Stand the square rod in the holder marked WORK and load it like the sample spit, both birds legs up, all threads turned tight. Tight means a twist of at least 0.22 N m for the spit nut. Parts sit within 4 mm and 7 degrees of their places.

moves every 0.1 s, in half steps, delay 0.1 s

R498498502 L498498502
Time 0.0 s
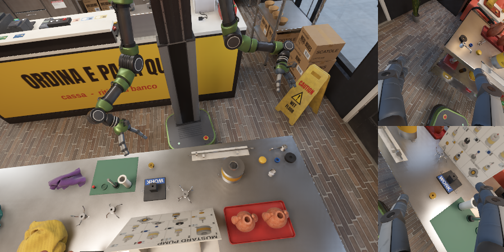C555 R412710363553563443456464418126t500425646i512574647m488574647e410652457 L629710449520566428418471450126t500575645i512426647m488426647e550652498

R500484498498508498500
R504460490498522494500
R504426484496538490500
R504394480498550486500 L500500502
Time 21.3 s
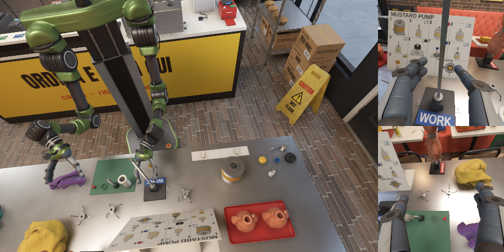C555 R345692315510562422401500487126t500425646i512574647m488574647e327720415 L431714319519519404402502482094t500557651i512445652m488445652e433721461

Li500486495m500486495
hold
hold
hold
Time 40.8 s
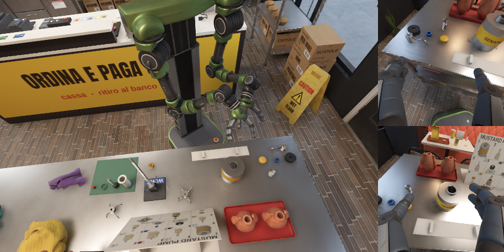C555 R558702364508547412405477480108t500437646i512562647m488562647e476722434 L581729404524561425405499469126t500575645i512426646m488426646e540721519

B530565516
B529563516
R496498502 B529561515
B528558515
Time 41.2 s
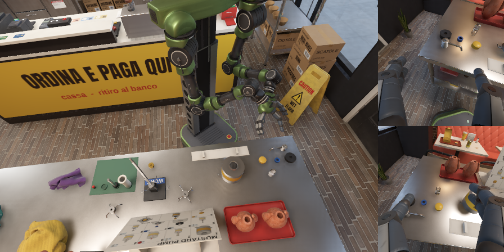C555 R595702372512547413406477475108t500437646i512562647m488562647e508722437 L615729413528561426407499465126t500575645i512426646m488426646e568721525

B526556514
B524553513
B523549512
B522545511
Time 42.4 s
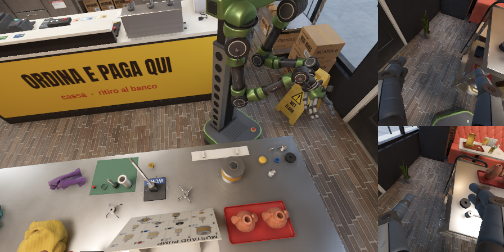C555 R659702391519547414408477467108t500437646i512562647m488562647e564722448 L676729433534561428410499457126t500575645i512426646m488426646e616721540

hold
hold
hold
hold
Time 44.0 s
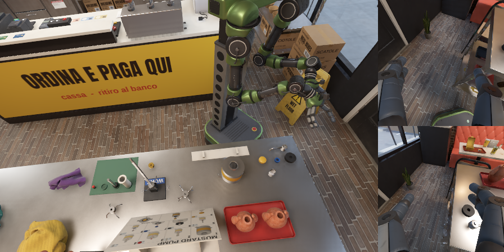C555 R649708372526536410406490469108t500437646i512562647m488562647e549724451 L677729433534561429410499456126t500575645i512426646m488426646e617721540

R420556385483508470500
R420558387483514470500
R420556385483520470500
R420552385483526470500
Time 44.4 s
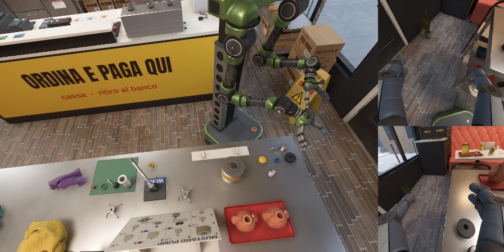C555 R637716355526524407404503474108t500437646i512562647m488562647e542723458 L677729433534561429410499456126t500575645i512426646m488426646e617721540

R420542385482532472500
R422532387484538474500
R424524389486542476500
R426518389490544480500
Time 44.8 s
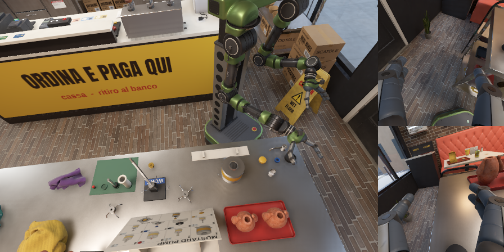C555 R623723335511512401402517492108t500437646i512562647m488562647e547724455 L677729433534561429410499456126t500575645i512426646m488426646e617721540

R430512397494544482500
R440508409498542486500
R447506419502540490500
R451504419506542492500
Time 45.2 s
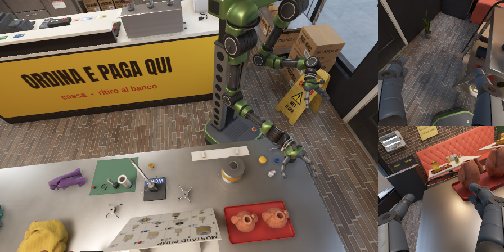C555 R609726316483508402406528519108t500437646i512562647m488562647e553723445 L677729433534561429410499456126t500575645i512426646m488426646e617721540

R448504407514548492500
R446504397520552492500
R450502393530554493500
R454496397538552495500
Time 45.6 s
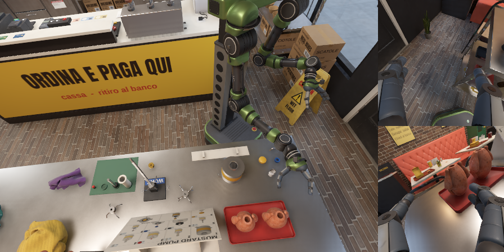C555 R600727301459517410415529544108t500437646i512562647m488562647e563720429 L677729433534561429410499456126t500575645i512426646m488426646e617721540

R460488401544546493500
R458482407548542493500
R451474413550540491500
R445468425548536491500
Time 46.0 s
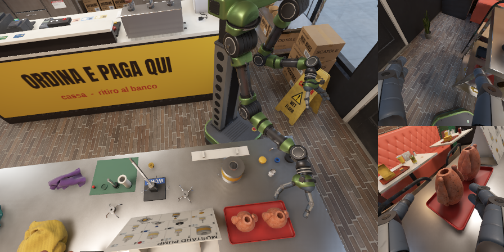C555 R591726284437539433433517572108t500437646i512562647m488562647e573710407 L677729433534561429410499456126t500575645i512426646m488426646e617721540

R443466441540532493500
R451470461530524495500
R470480479
hold
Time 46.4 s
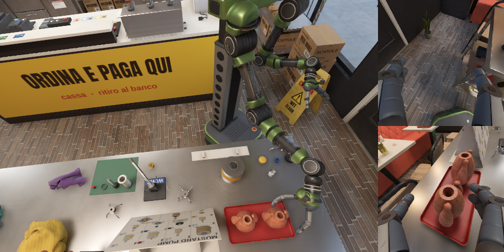C555 R582721275429555456448501585108t500437646i512562647m488562647e576698392 L677729433534561429410499456126t500575645i512426646m488426646e616721540

hold
hold
R500498502500500500500
hold
R498510506t500501500i500499500m500499500
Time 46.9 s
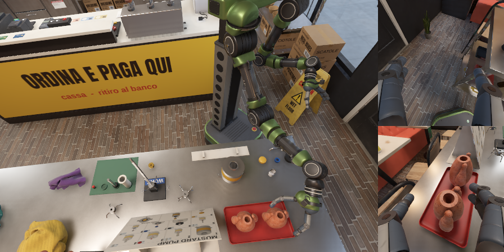C555 R581721274429556458449500586108t500437646i512562647m488562647e576698392 L677729433534561429410499456126t500575645i512426646m488426646e616721540

R496540518t500505501i500496501m500496501
R492568524t500501500i500499500m500499500
R492582524t500504501i500496501m500496501
R494578518t500500499i500500499m500500499
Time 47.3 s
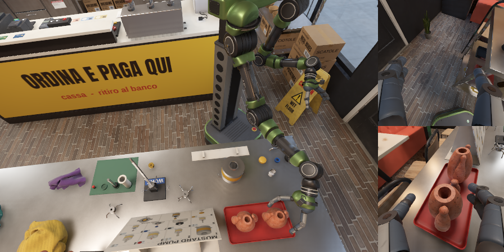C555 R580730277429556458449500586103t500440646i512559647m488560647e575701395 L677729433534561429410499456126t500575645i512426646m488426646e616721540

R498574512t500504500i500497500m500497500
R500560506t500498499i500502499m500501499
R500538504i500502500
R500514502m500502500
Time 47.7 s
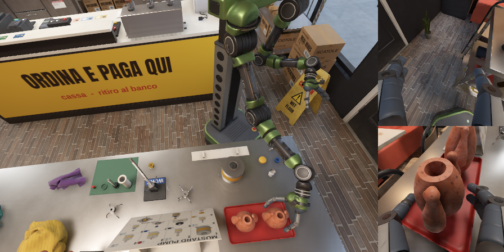C555 R580742278429556458449500586102t500440645i512559647m488559646e575701395 L677729433534561429410499456126t500575645i512426646m488426646e617721540

Rt500499500
Rt500506500i500495500m500494500
Rt500506500i500495500m500495500
Rt500505500i500495500m500495500
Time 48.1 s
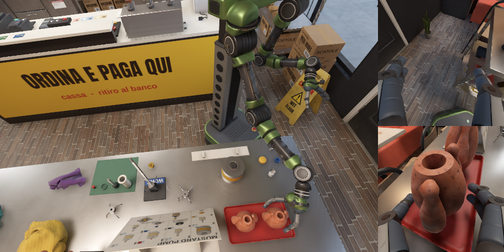C555 R580742278429556458449500586096t500443645i512557647m488556646e575701395 L677729433534561429410499456126t500575645i512426646m488426646e617721540

Rt500505500i500495500m500495500
Rt500506500i500495500m500495500
Ri500495500m500495500
Rt500506500i500495500m500495500
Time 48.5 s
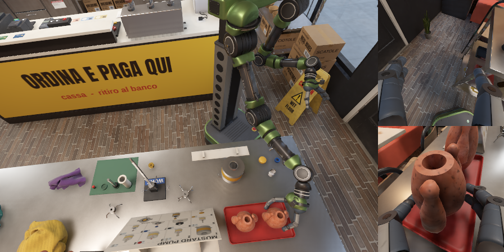C555 R580742278429556458449500586085t500449645i512551647m488551646e575701395 L677729433534561429410499456126t500575645i512426646m488426646e617721540

Rt500506500i500495500m500495500
Rt500505499i500495500m500495500
Rt500500501i500495499m500495498
Rt500499500i500499500m500495496
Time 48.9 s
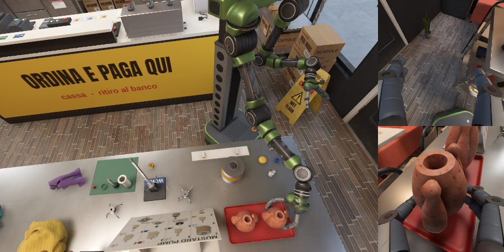C555 R580742278429556458449500586077t500453645i512548646m488545646e575701395 L677729433534561429410499456126t500575645i512426646m488426646e617721540

Rt500504500m500498500
Rt500510499i500497500m500497501
Rt500513499i500493500m500494502
R500490502t500513499i500491500m500491501
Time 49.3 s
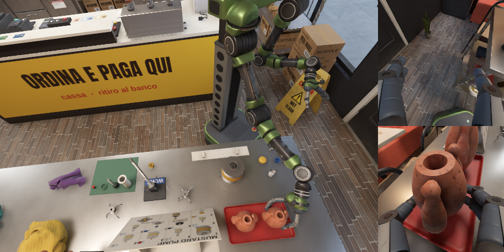C555 R580742278429556458449500586075t500455645i512548646m488545646e575701395 L677729433534561429410499456126t500575645i512426646m488426646e617721540

R498470502m500490500
R498450502i500491500
R500432502
R500428504
